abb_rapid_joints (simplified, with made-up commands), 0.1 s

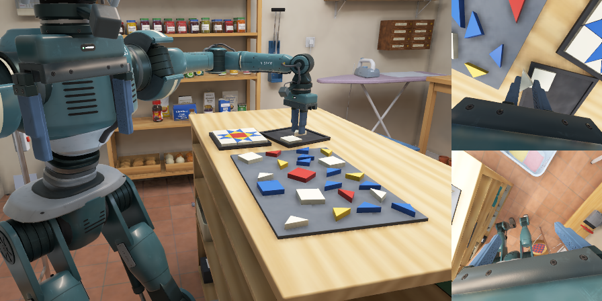R joints 129 55 -101 117 -61 98 -117, 355 -217 253, 0 0 -100, 0 -100 0, 110. L joints 107 96 -108 92 -92 89 -123, 333 578 63, 0 -1 -100, -87 48 0, 25. Torso joints 402. Base. Camera 725 -475 376, -51 79 -33, 84 54 -2
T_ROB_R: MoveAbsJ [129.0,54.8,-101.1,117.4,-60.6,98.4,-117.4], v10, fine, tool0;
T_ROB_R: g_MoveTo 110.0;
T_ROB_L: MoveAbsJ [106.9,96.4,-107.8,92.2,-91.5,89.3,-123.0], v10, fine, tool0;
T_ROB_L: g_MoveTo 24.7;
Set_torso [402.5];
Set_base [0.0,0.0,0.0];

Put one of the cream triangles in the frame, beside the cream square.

T_ROB_R: MoveAbsJ [128.9,54.9,-101.2,117.4,-60.6,98.4,-117.5], v10, fine, tool0;
T_ROB_L: MoveAbsJ [104.6,94.1,-107.9,81.0,-90.7,86.3,-132.9], v500, fine, tool0;
T_ROB_L: g_MoveTo 18.0;
Set_base [0.1,-0.1,0.0];
